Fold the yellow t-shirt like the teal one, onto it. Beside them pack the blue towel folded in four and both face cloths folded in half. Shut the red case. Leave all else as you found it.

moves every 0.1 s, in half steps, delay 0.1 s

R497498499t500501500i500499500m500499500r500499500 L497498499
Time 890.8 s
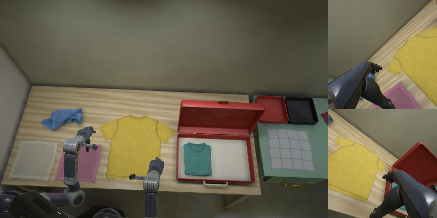C562 R487864347500600500517500599096t515488623i521606624m504606625r487607622l472604602e490866266 L396861390500600500483500401096t515512623i521394624m504394625r487393622l472396602e383866313

R494500496500496500500t500504501i500498501l500499500
R488502492500488500500t500511503i500494502m500495500r500497500l500498501
R479504488500478500500t500502501i500498501m500497500r500497500l500498501
R473506484500472500500i500499500m500499500r500499500l500501500
R470508483500468500500t500499500i500501500m500499500r500497500l500498502
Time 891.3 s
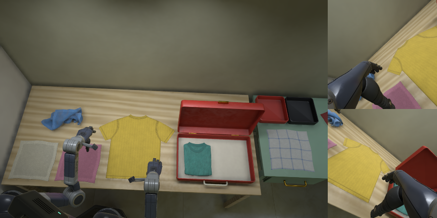C562 R485865346500600500508500600092t515495625i521601626m504603625r488603622l472603603e489867265 L396861391500600500483500401096t515512623i521394624m504394625r487393622l472396602e383866313

R468508484500466500500t500506501i500498500m500498500r500495500l500495503
R468508484500466500500t500503500i500500499m500496500r500497500l500499501
R468508484500468500500i500498500m500499500r500497500l500498501
R470508483500468500500t500506501i500497501m500498500r500496500l500498501e495502489
R470508483500468500500t500499500i500496500m500496500l500496502
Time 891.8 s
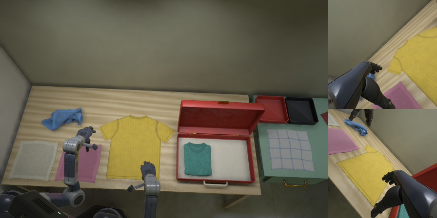C562 R477868342500600500474500597088t515496625i521599626m504600625r488598622l472598606e486869262 L396861391500600500483500401096t515512623i521394624m504394625r487393622l472396602e383866313

R471508485500468500500t500499499m500495500r500496500l500496502
R471508485500466500500t500498498i500498499m500495500r500496500
R470508483500466500500t500504499i500497499m500495500r500495500l501497501
R470508483500468500500i500496500m500495500r500496500l501497501
R468508484500468500500t500505500i500495500m500495500r500496500l500497501
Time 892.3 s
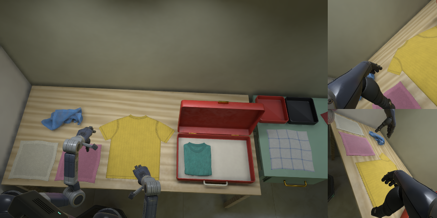C562 R469870337500600500445500583078t515500624i521593625m504592625r488591622l473593608e484870261 L396861391500600500483500401096t515512623i521394624m504394625r487393622l472396602e383866313

R468508484500468500500t500505500i500494500m500495500r500496500l500497501
R468508484500466500500t500505500i500495500m500495500r500496500l500496501
R470510483500466500500t500505500i500496500m500496500r500496500l500496500e506496499
R470510483500468500500t500505500i500496500m500496500r500496500l500496500
R470508483500468500500t500505500i500496500m500496500r500496500l500497500
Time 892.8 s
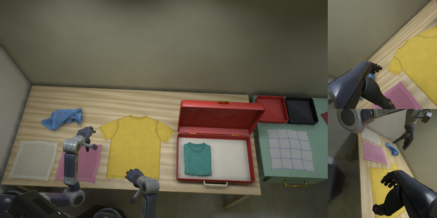C562 R461873333500600500422500562063t515507624i521585625m504585625r488585622l473586609e484870261 L396861391500600500483500401096t515512623i521394624m504394625r487393622l472396602e383866313

R471506485500468500500t500505500i500496500m500496500r500497500l500497500e511492504
R474506486500472500500t500503500i500498500m500499500r500497500l500497500e523482498
R477506489500478500500t500511500i500494500m500497500e522482496
R482504491500484500500t500503500i500498500m500499500
R490502493500490500500t501510499i500494500m500496500
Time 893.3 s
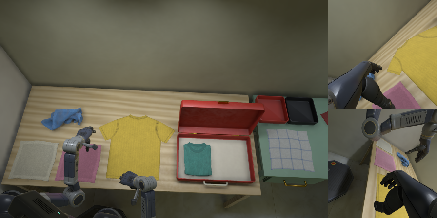C562 R454875330500600500408500540047t515517624i521578625m504580625r488580622l473582609e488867261 L396861391500600500483500401096t515512623i521394624m504394625r487393622l472396602e383866313

R494500496t500497500i500501500m500499500
hold
hold
hold
hold
hold
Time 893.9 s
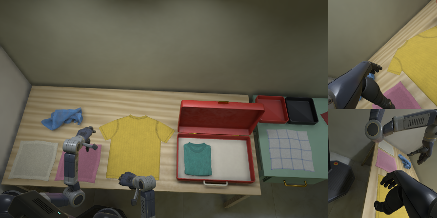C562 R454875329500600500407500537049t515515624i521579625m504579625r488580622l473582609e488867261 L396861391500600500483500401096t515512623i521394624m504394625r487393622l472396602e383866313

R497498497
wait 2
R496498500r500499500l500499500 L497500499t500499500i500501500m500501500r500501500
R489502505500498500500 L499502507500508500500t500497501r500502500l500501501
R481506511500496500500t500501500r500498500l500498500 L499504518500516500500t500488503i500507502m500506500r500506500l500504502
R472510520500496500500t500505500i500497500m500499500 L497508528502524499500t500495501i500505501m500505500l500503502
R465514525500496500500t500503500m500497500r500497500l500498500 L499512536502530499500t500495500i500507501m500505500r500505500l500504502
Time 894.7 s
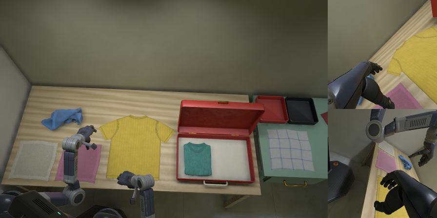C562 R451876331500600500407500536048t515515624i521579625m504579625r488579622l473580609e488867263 L397862393500600500475500403092t515505625i521399625m504398625r488398622l472399604e382865315

R462514527500494500500t500506500i500497500l500498500 L498516538499532498500m500505500r500505500l500505502
R463514526500494500500t500501500i500498500m500497500r500497500l500497500 L500518538499532498500t500497499i500503499m500505500r500505500
R464516523500496500500t500503500i500498500m500499500 L502518537502534499500t500496500i500503500m500505500r500505500l500505502
R464518523501496502500t500508498i500495499m500498499r500497500l500497500 L501520535502534499500t500495500i500504500m500505500r500505500l501507503
R464518523503494501500t500502500i500499500m500499500 L499524536502532499500t500494500i500505500m500505500r500505500
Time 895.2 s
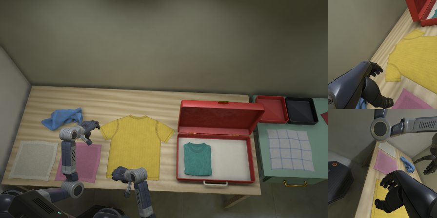C562 R441881339500600499405500531039t515521624i521574625m504575625r488575622l472577609e488868271 L397867404500600500446500416079t515500624i521406626m504405625r488405622l472406607e380863323

R466518522502494499500t500505499i500497500m500498500r500497500l500498500 L499524536502532499500i500508500m500508500r500505500l500508502
R467518520500494500500t500498500i500501500m500501500 L501526535502532499500t500495500i500504500m500505500r500505500l500505501
R467518520500496500500t500504500i500497500m500499500l500498500 L501528535500532500500t500495500i500507500m500508500r500509500l500505500
R466520518500496500500t500498501i500499500m500497500 L501530535500532500500t500495500i500504500m500505500r500505500l500504500
R466522518501496502500t500502500m500499500r500499500e498500523 L501532535502532499500t500492500i500507500m500505500r500505500l500504500
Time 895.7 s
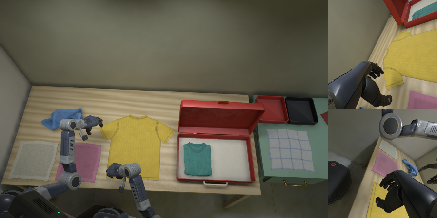C562 R433886344500600499404500527033t515525624i521572625m504574625r488572622l472574609e487869279 L398874413500600500425500433063t515493624i521414626m504414625r488414622l473415609e376860332

R468522517503496501500t500498500i500499500m500498500 L503536534502534499500t500495500m500505500r500505500l500504500
R470522516502496499500t500503500m499500500r500498500l500499500 L503540534500534500500t500493500i500505500m500505500r500505500l500504500
R469524514500496500500t500507499i500497500m500498500 L503544534502532499500t500496500i500505500m500505500r500505500l500504500
R469524514500496500500t500499500i501500500m500500501l500498500 L504546533501532497500t500493500i500505500m500505500r500505500l500504500
R473522513t500503500i500498500m500498500 L505544531500530500500t500496500i500506500m500505500r500505500l500504500
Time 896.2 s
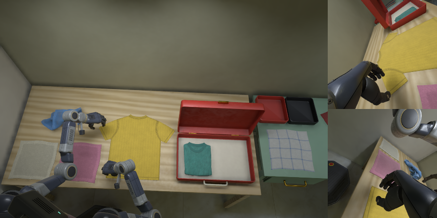C562 R424893350500600499403500523025t515529624i521569625m504571625r488570622l472572609e485869285 L399886424500600500407500463044t515483624i521424626m504423625r488423622l472423609e371853343

R476520511502498499500t500496501i500499500m500497500r500499500 L504540527500526500500t500496500i500506500m500505500r500505500l500504500
R481516507t500502500m500499500 L502532519502520499500t500496500i500505500m500505500r500505500l500504500
R487510506501498502500t500497500m500499500 L501522511502514499500t500496500m500504500r500504500l500503500
R492504502i500501500m500499500 L501512502t500499500i500502500m500501500
L499502498t500493499i500505499m500502500
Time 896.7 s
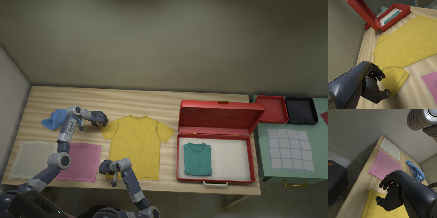C562 R419897353500600500402500521026t515528624i521568625m504569625r488569622l472571609e483870288 L400895431500600500402500482031t515477624i521431626m504430625r488430622l472428609e364843353

Lt500498500i500501500m500501500
Li500499500
hold
hold
L498498496
L497498495
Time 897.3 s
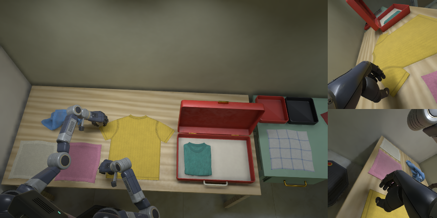C562 R419898353499600500402499520028t515525624i521569625m504568625r488569622l472571609e483870288 L400895431500600500402500482027t515474624i521432625m504432625r488431622l472429609e363843354

hold
hold
L498496496
hold
hold
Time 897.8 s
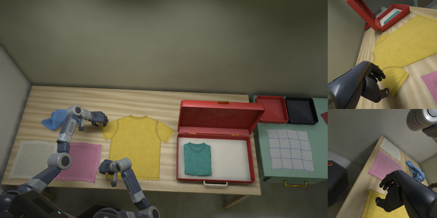C562 R419898353499600500402499520028t515525624i521569625m504568625r488569622l472571609e483870288 L400895430500600500402500482027t515474624i521432625m504432625r488431622l472429609e364844353

R497500497 L496498495 B501499500
R494500496 L493498494 B502498500
R493500494 L493500494 B502497500
R492498493 L491500495 B503496500
R490498492 L489498490 B504495500
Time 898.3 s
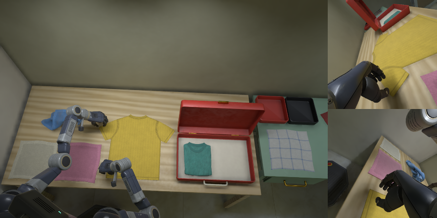C562 R419898353499600500402499520028t515525624i521569625m504568625r488569622l472571609e483871289 L400895430500600500402500482027t515474624i521432625m504432625r488431622l472429609e365845353

R487498491 L486498489 B505495500
R484500490 L484500490 B505494500
R482500489 L482498489 B506493500
R482500489 L481498487 B506492500
R479498488 L481498487500502500500 B507491500
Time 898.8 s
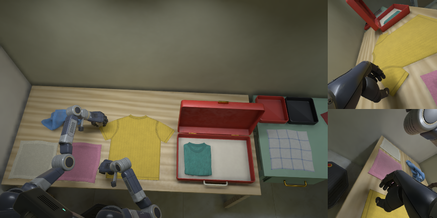C562 R419898353499600500402499521028t515525624i521569625m504568625r488569622l472571609e486872290 L399895430500600500402500482027t515474624i521432625m504432625r488431622l472429609e368848353

R478498486 L480500485e501508493 B508490500
R477500484 L477498484e503508492 B508490500
R475500485 L475498485 B509490500
R473498484 L473500484 B509489500
R473498484 L473498484 B510488500
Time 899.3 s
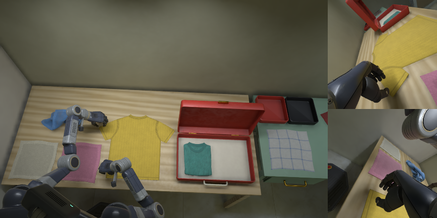C562 R419898353499600500402499520028t515525624i521569625m504568625r488569622l472571609e489873294 L400895430500600500402500483027t515474624i521432625m504432625r488431622l472429609e374852353

R475500483 L472500482 B510488500
R472500482 L474498481 B510488500
R469500481 L472500482 B510487500
R469498481 L469498481 B510487500
R471498480 L469498481 B511487500
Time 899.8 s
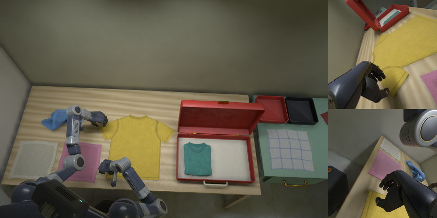C562 R419898353499600500402499520028t515525624i521569625m504568625r488569622l472571609e494875298 L400895430500600500402500483027t515474624i521432625m504432625r488431622l472429609e380856355

R471500480 L469498481 B511487500
R470500483e494502511 L469500481 B511487500
R470500483e493500514 L470500483 B510487500
R472500482e489502510 L472498482 B510487500
R471498480e485504507 L472498482 B510488500
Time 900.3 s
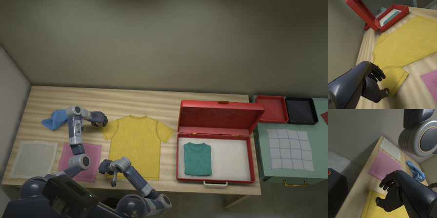C562 R419898353499600500402500520028t515525624i521569625m504568625r488569622l472571609e499876304 L399895430500600500402500483027t515474624i521432625m504432625r488431622l472429609e386860357

R472498482e485504507 L472498482 B510488500
R473500484e485504507 L472500482 B510488500
R475500483e485504507 L475500483 B510488500
R476498482e485504507 L475498485 B509489500
R477498484e487502506 L475498485 B509490500
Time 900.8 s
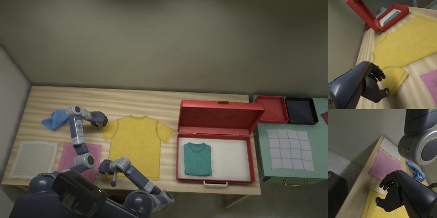C562 R419898353500600500402500520028t515525624i521569625m504568625r488569622l472571609e503877310 L399895430500600500402500483027t515474624i521432625m504432625r488431622l472429609e392863359

R478500486e487502506 L477498484 B508490500
R478500486e487502506 L478498486 B508491500
R481500487 L482500489 B507492500
R482500489 L483500488 B506492500
R484500490 L483500488 B505493500
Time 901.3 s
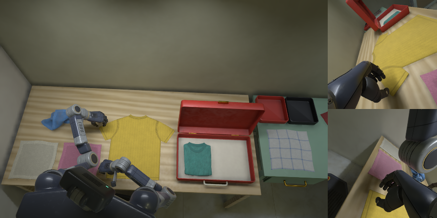C562 R419897353499600500402499520028t515525624i521569625m504568625r488569622l472571609e505878315 L399895430500600500402500483027t515474624i521432625m504432625r488431622l472429609e396865361

R486498489 L486498489 B505494500
R489498490 L488498492 B505495500
R490500493 L489498494 B504495500
R493500494 L493498494 B503496500
R495500494 L495498494 B502497500
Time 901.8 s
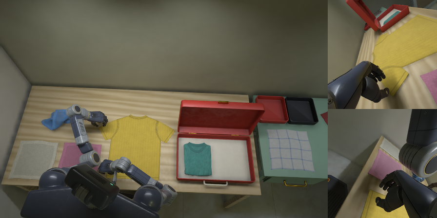C562 R419898353499600500402499521028t515525624i521569625m504568625r488569622l472571609e507878318 L399895430500600500402500483027t515474624i521432625m504432625r488431622l472429609e398866362

R496498495
hold
R499500498
L499500498
hold
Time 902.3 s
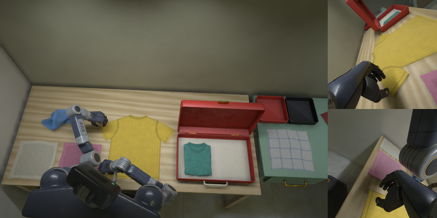C562 R419898353499600500402499520028t515525624i521569625m504568625r488569622l472571609e507878318 L399895430500600500402500483027t515474624i521432625m504432625r488431622l472429609e399866362

hold
R501510497 L502510499
R503520497 L502524499
R504530498 L503538501
R504538498 L503544503
